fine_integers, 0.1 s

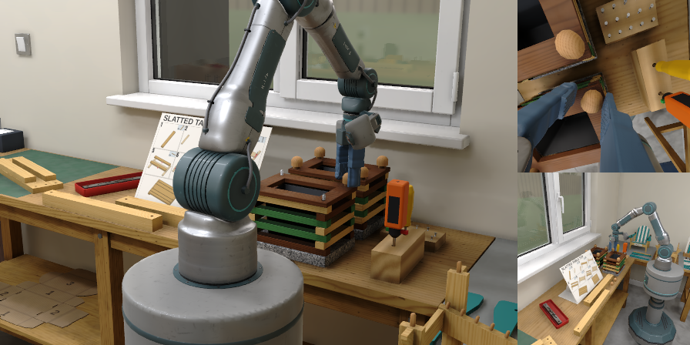R 504 -211 185, -1 1 -100, -81 -59 0, 43. Base. Camera -1107 -351 647, 94 22 -27, 23 -97 0
50420,-21080,18454,-27958,14230,180,4349,0,0,0

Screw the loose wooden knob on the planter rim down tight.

50812,-21098,18515,-29311,11384,118,1949,-6,-7,-1
